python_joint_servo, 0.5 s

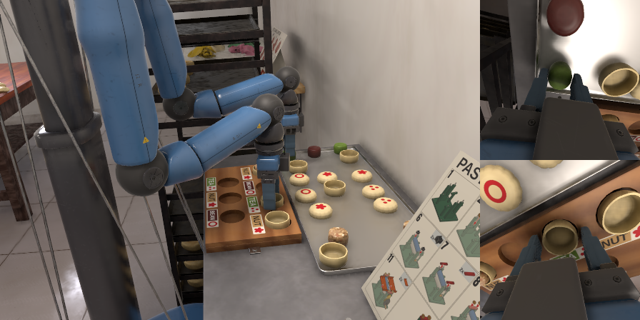R joints -34 -6 110 0 -104 49, 339 -39 42, 0 0 -100, -26 -97 0, 65. L joints 7 0 103 0 -103 -7, 433 261 38, 0 0 -100, 0 -100 0, 38. Torso joints 745. Base. Camera 242 -934 544, 3 91 -40, 100 -6 -7
right.servo_j([-0.601, -0.109, 1.924, -0.004, -1.817, 0.860])
right.gripper.move(0.065)
left.servo_j([0.126, 0.002, 1.794, -0.002, -1.794, -0.125])
left.gripper.move(0.038)
torso.move(0.745)
base.move(0.000, 0.000, 0.000)

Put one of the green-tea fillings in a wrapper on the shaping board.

right.servo_j([-0.601, -0.106, 1.945, -0.004, -1.840, 0.860])
left.servo_j([0.123, 0.004, 1.816, -0.002, -1.818, -0.122])
left.gripper.move(0.033)
